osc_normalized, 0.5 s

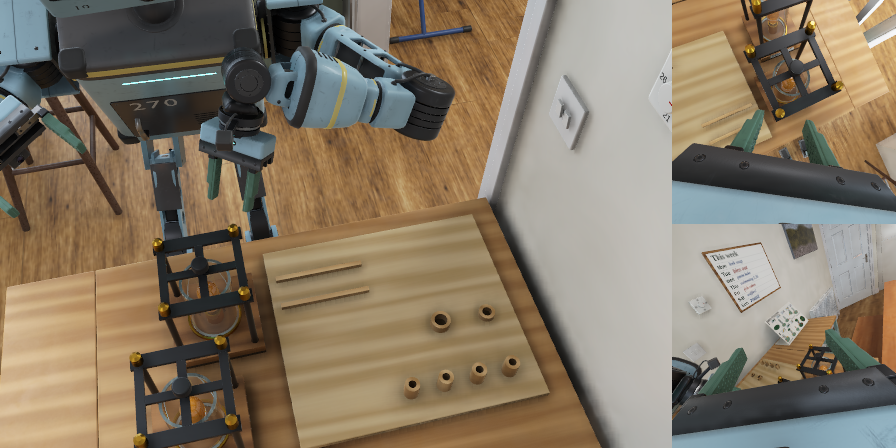R 516 -144 449, 75 66 -7, 63 -75 -20, 110. L 442 87 260, 38 -26 -89, -55 -83 0, 55. Base. Camera 1162 147 1134, -59 9 -81, 17 99 -1

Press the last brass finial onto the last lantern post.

[0.000, 0.000, 0.000, 0.000, 0.000, 0.000, -1.00, -0.412, 0.180, 0.161, 0.000, 0.000, 0.000, -0.27, 0.000, 0.000, 0.000]
